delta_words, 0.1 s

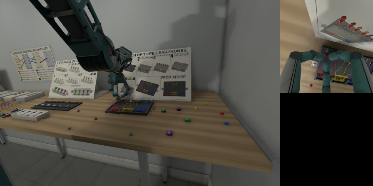R -136 228 667, 0 100 0, 84 0 -55, 15, tips 0 -16 137, 14 8 137, -14 8 137. Base. Camera 255, -3 30 95, 100 10 0

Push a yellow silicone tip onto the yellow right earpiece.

R left 3 up 10 near 20 cw 2 close 4t500502498i497498498m503498498 B500500500
